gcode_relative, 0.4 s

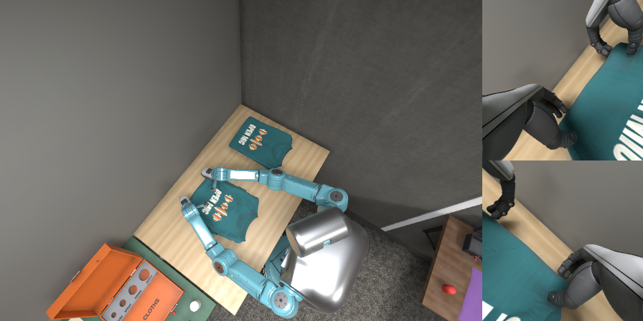R 745 -71 42, 0 0 -100, 100 -4 0, 38, tips 15 21 124, 21 74 125, 4 73 125. L 746 121 42, 0 0 -100, -96 26 0, 39, tips 15 -20 124, 21 -74 125, 4 -74 125. Base. Camera 288 231 1385, 25 -34 -91, -83 -55 -2

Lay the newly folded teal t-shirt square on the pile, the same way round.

T1 G91 G1 X-1.6 Y0.8 Z-19.1 A0.0 B0.0 C0.0 S38.2
T2 G91 G1 X-1.1 Y-1.1 Z-18.9 A0.0 B0.0 C0.0 S38.7
